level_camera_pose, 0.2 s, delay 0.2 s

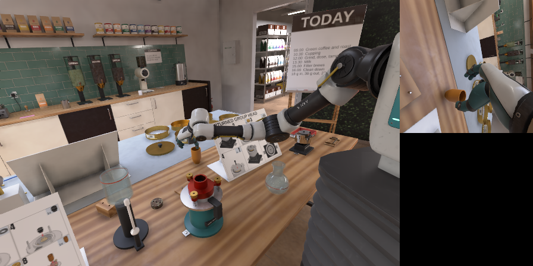R -85 416 862, 18 87 45, -94 1 35, 70, tips 15 5 124, 23 90 126, 6 89 126, -10 40 66, -21 39 59. Base. Camera 1380, -3 37 93, 100 7 0
R479604465518587545406501535070t500500500i500500500m500500500r500500500l500500500 B500500500

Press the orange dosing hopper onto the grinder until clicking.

R479614482532579552414500551070
